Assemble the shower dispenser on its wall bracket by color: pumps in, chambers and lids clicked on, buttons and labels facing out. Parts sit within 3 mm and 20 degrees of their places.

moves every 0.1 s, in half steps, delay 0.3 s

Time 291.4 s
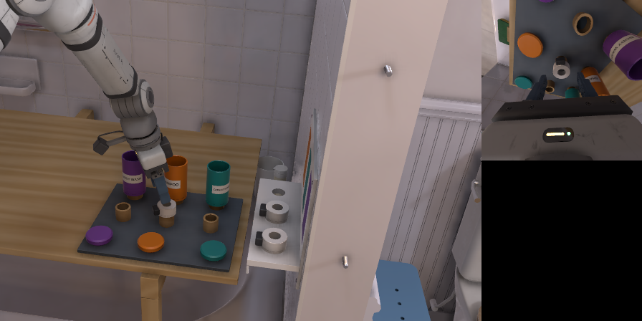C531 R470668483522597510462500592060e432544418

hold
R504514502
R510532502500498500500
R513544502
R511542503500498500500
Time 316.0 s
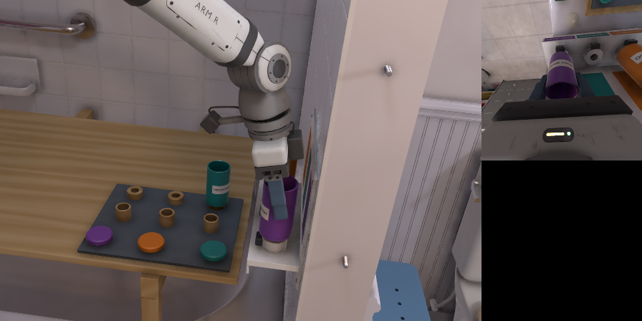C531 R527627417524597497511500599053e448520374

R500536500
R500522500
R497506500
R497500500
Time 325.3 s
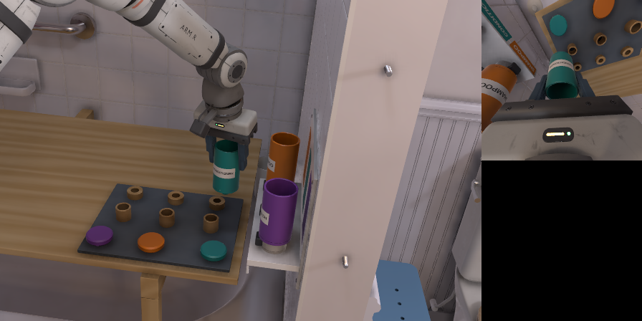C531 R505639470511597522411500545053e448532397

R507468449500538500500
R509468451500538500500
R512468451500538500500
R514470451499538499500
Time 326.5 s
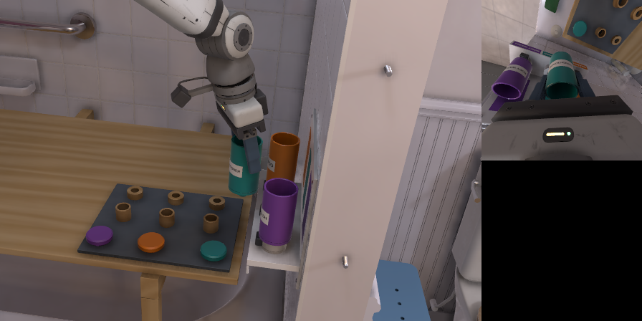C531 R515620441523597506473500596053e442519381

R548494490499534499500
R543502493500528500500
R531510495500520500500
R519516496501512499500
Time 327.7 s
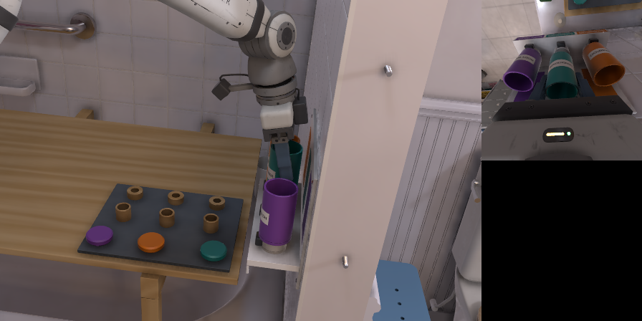C531 R530620437524597497512500599053e450526384

R496516504
R496522504
R499520501
R500522500
R500524500
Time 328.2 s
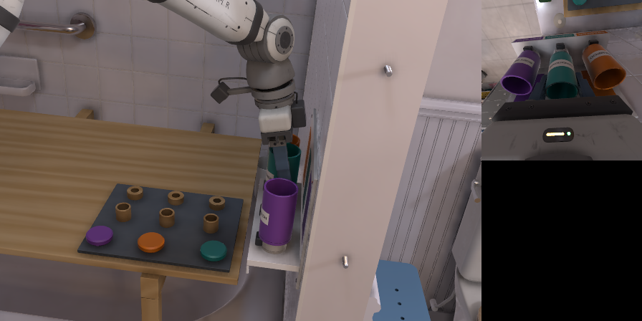C531 R529624438524597497512500599053e451526385

R500528500
R500528500
R500530500
R500534500
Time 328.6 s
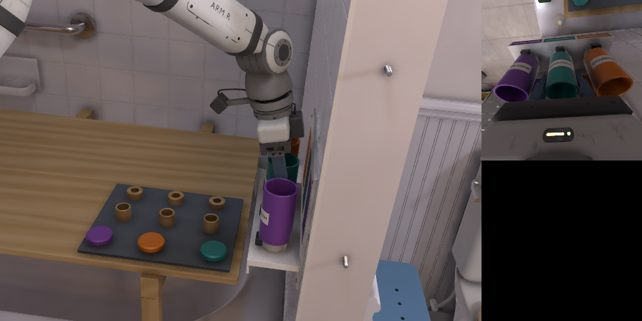C531 R529628437524597497512500599053e452528386

R500522500
R500508500
R500500500
R500494500
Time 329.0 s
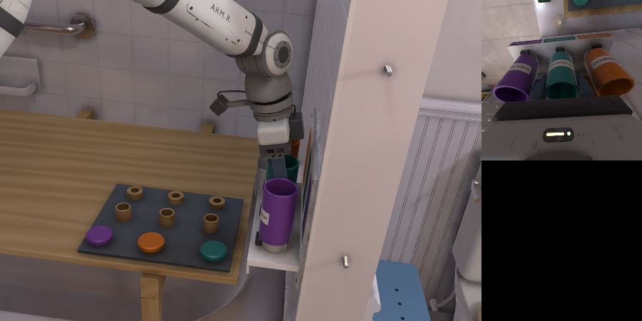C531 R529628437524597497512500599053e452528386

hold
hold
R500496500
R500500500500500500513
hold
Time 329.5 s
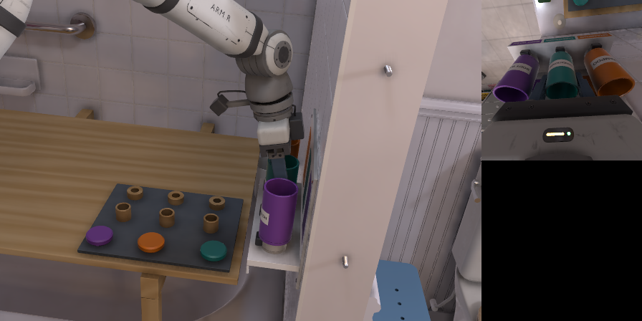C531 R529628437524597497512500599053e452528385

hold
hold
hold
hold
R496500501
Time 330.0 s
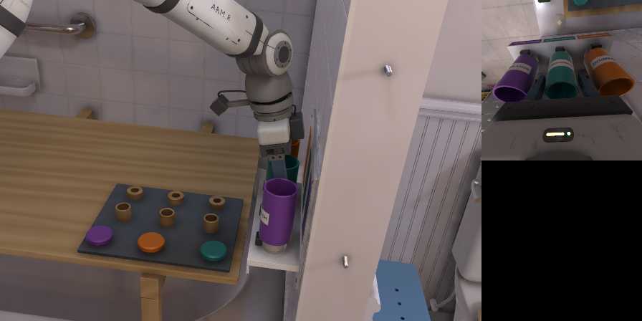C531 R529628438524597497512500599066e452528386

R473494503
R447490508
R426504517
R416528527500500500506
R413552532
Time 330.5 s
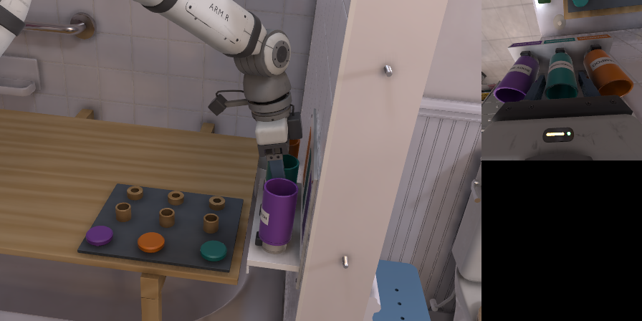C531 R526627438524597497512500599066e449525385

R414562534
R415566535
R418566535
R419568537
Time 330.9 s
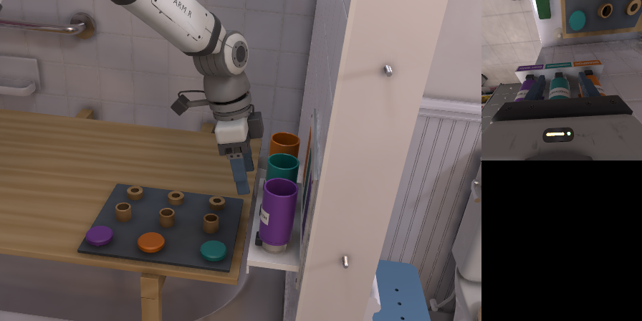C531 R508634444524597497512500599071e442524389

R421568535
R422570534
R424568535
R425568534
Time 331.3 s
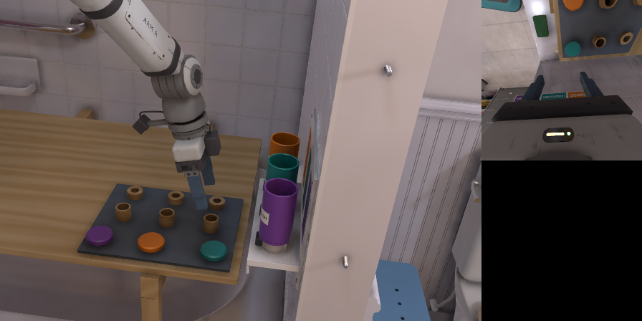C531 R491648451524597497512500599072e438528398

R428568534
R434566529
R442562526
R460548518
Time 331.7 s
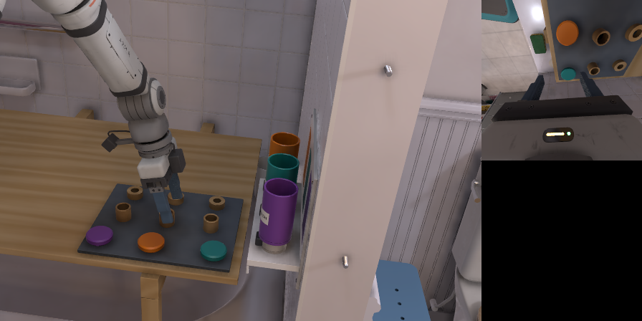C531 R475663458524597497512500599072e434535409

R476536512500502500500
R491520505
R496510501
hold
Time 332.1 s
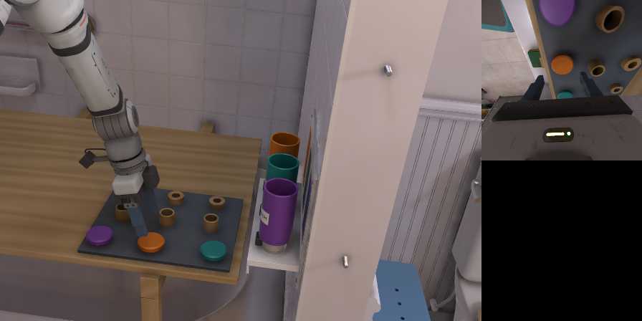C531 R465675463524597497512500599072e431541416

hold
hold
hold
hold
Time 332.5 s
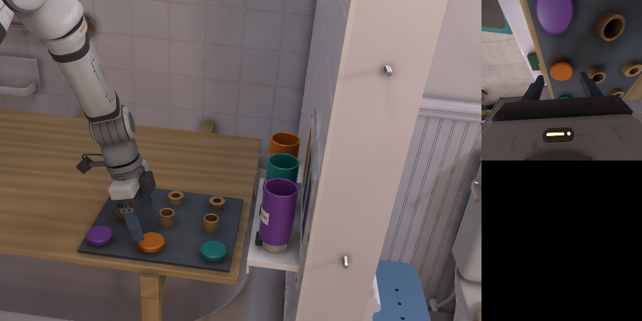C531 R464677464524597497513500599072e431542417

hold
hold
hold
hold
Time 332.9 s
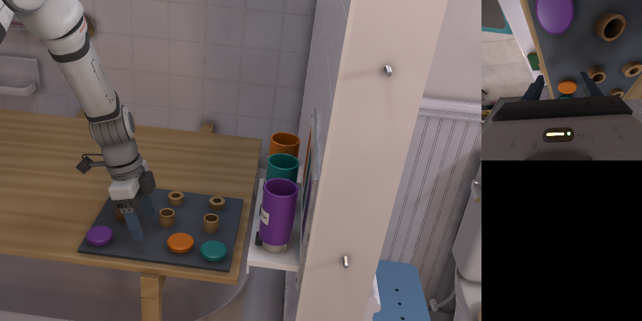C531 R464677464524597497513500599072e431542417

hold
R521498502
R544498503501500501500
R559500502
R562500502
R551500502
R535498503
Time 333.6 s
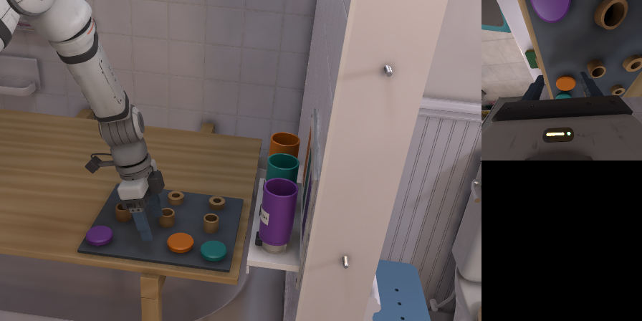C531 R473677464524597497513500599072e435544416

R520498501
R508500500
hold
hold
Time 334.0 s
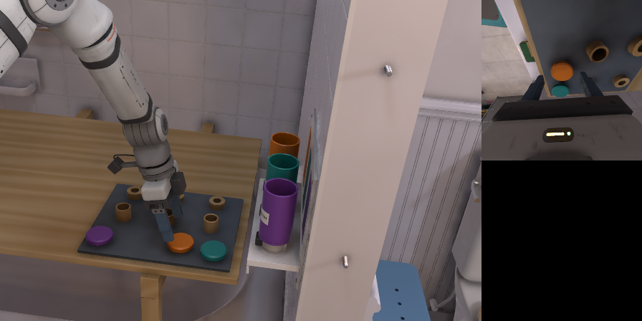C531 R479676465524597497513500599072e440545416

hold
R506522497
R513544499
R516552499
R513542499
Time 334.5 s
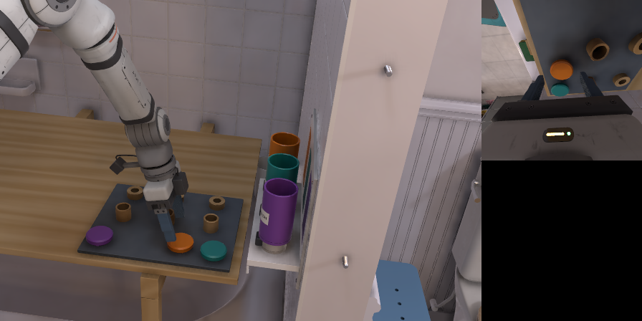C531 R480678464524597498512499599072e440547416

R506524497
hold
hold
R499498499500500500473
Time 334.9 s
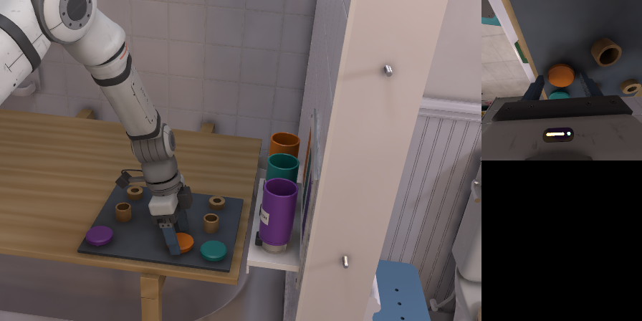C531 R483687464524597497513500599072e443553419

hold
hold
R500500500
hold
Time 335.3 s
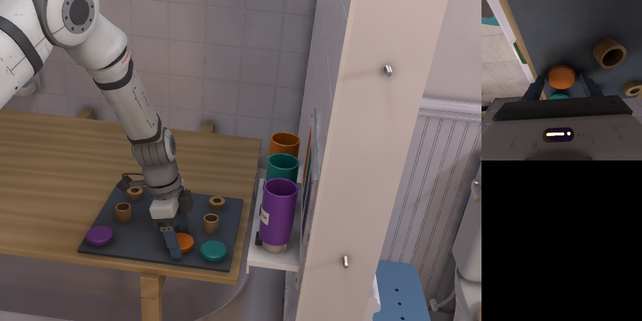C531 R483687464524597497513500599065e443553419

hold
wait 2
R503472500
R507442499
R516412496
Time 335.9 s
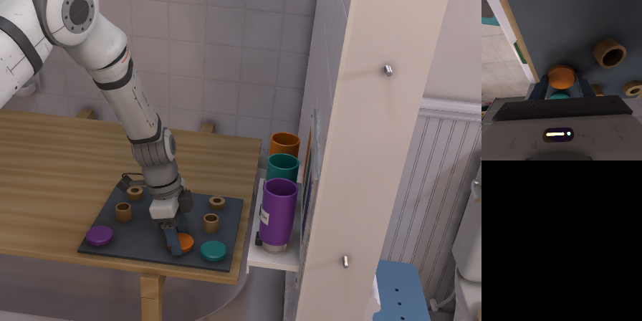C531 R483687464524597497513500599054e443553419

R523398495
R527390497
R530390497
R531390495
